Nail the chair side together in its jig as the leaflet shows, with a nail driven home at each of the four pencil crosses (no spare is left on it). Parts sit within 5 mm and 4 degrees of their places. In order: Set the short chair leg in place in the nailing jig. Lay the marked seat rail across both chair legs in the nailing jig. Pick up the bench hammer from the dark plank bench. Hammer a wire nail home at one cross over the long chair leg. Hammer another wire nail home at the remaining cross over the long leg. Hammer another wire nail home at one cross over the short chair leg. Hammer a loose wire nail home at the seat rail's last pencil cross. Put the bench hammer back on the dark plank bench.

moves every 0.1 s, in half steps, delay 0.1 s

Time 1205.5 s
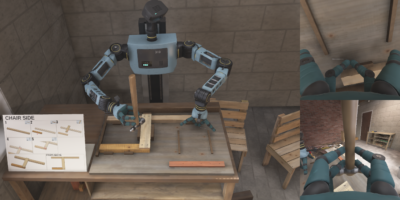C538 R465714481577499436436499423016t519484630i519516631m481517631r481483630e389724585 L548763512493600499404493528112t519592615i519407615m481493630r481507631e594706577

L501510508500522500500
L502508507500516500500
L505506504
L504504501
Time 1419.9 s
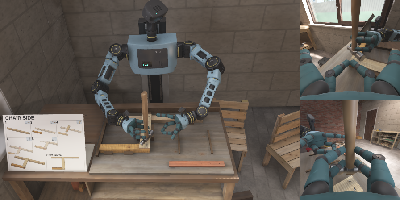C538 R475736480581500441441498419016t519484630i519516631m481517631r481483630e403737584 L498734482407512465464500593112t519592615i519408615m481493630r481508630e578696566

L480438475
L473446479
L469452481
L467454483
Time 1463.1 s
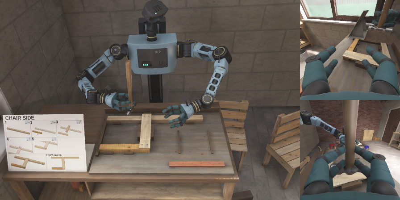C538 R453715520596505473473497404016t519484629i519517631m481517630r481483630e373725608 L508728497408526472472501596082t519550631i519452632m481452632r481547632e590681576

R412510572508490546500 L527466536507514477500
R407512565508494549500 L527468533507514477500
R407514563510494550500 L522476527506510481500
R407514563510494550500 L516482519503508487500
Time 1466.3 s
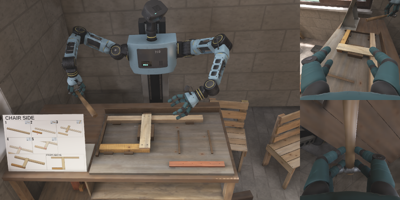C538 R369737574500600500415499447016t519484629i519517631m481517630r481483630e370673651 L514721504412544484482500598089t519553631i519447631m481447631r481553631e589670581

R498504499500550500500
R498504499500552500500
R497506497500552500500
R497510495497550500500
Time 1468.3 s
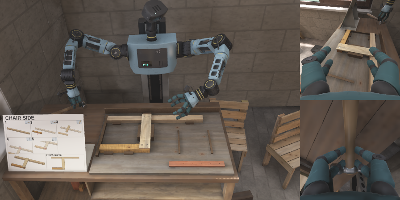C538 R364754565499600495447504585016t519484629i519517631m481517630r481483630e367675641 L514721504412544484482500598089t519553631i519447631m481447631r481553631e589670581

R499550492
R501550493
R504544495
R503532497
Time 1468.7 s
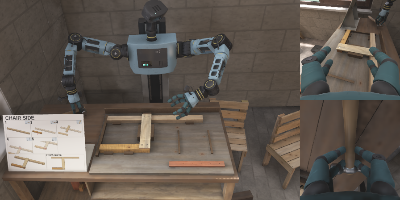C538 R363763563499600494457505590016t519484629i519517631m481517630r481483630e365679638 L514721504412544484482500598089t519553631i519447631m481447631r481553631e589670581

R503518500
R502508501
hold
hold
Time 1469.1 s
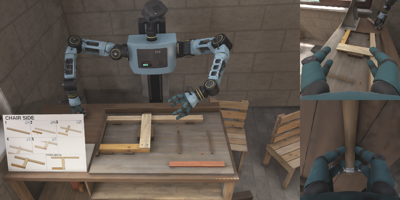C538 R363768562499600494457505590016t519484629i519517631m481517630r481483630e364682636 L514721504412544484482500598089t519553631i519447631m481447631r481553631e589670581

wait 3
R503494503 L503500503
R506494502 L504500501
hold
hold
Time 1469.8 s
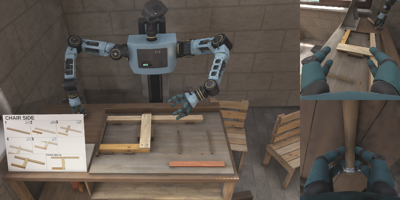C538 R364768563499600494457505590016t519484629i519517631m481517630r481483630e364682636 L514721504412544484482500598089t519553631i519447631m481447631r481553631e589670581

hold
R502496501
hold
R502498501
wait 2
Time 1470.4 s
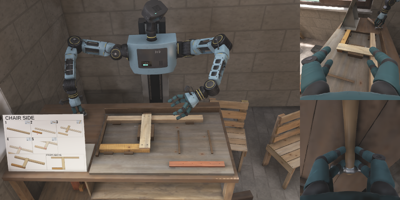C538 R364768562498600494457505590016t519484629i519517631m481517630r481483630e364683636 L514721504412544484482500598089t519553631i519447631m481447631r481553631e589670581

hold
R503498503t499519492i500470484m500471485r500529485
Rt500507498i500489496m500489496r500511496
Rt500499500i500501500m500501500r500499500
Rt500497500i500503500m500503500r500497500
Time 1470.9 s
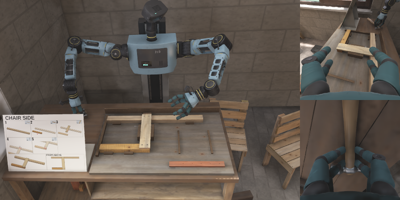C538 R364769562498600494457505590017t519484630i519517631m481517631r481482631e364683636 L514721504412544484482500598089t519553631i519447631m481447631r481553631e589670581

Rt500495500i500505500m500505500r500495500
Rt500482501i500518500m500518500r500483500
Rt499480501i500520500m500520500r500476500
Ri500516500m500515500r500475499
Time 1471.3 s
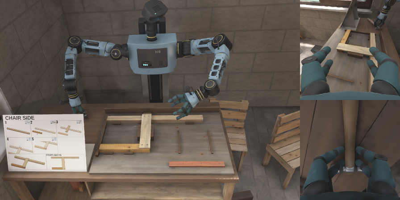C538 R364768562498600494457505590039t519472631i519528631m481528631r481474631e364683636 L514721504412544484482500598089t519553631i519447631m481447631r481553631e589670581

Rr500480498
Rt500498500i500503500r500487498
Rr500493499
R500498503r500498500
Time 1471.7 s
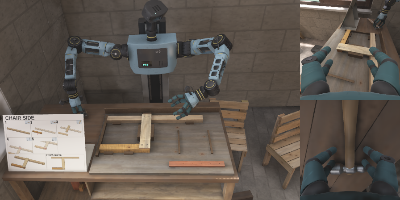C538 R364769562498600494457505590062t518461631i519539631m481538631r481452630e364683636 L514721504412544484482500598089t519553631i519447631m481447631r481553631e589670581

Rr500502501
Rr500508501
Rr500510501
Rr500509501
hold
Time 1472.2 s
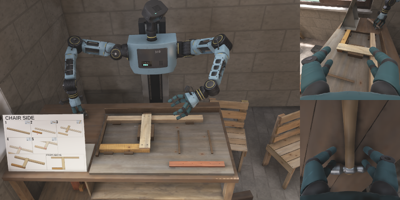C538 R364769562498600494457505590062t519461631i519539631m481538631r481457630e364683636 L514721504412544484482500598089t519553631i519447631m481447631r481553631e589670581

hold
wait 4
R502494501
R502486501
R502476501
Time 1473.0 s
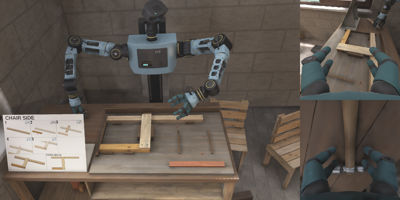C538 R364768562498600494457505590062t519461631i519539631m481538631r481461631e364683636 L514721504412544484482500598089t519553631i519447631m481447631r481553631e589670581

R500460503
R502442504
R502422504
R503408505
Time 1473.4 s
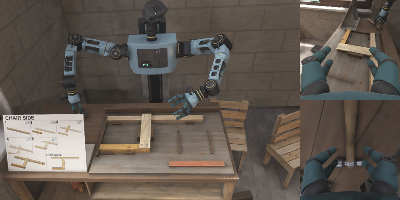C538 R364761563498600494457505590062t519461631i519539631m481538631r481461631e365680638 L514721504412544484482500598089t519553631i519447631m481447631r481553631e589670581

R504402511
R503406518e520458525
R502424520
R502446520
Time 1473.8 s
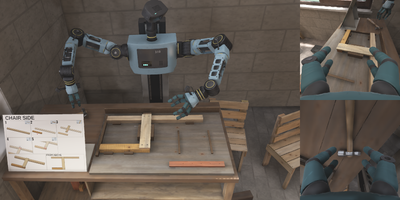C538 R364744564498600494457505590062t519461631i519539631m481538631r481461631e368673642 L514721504412544484482500598089t519553631i519447631m481447631r481553631e589670581

R502470513
hold
R500496503
hold
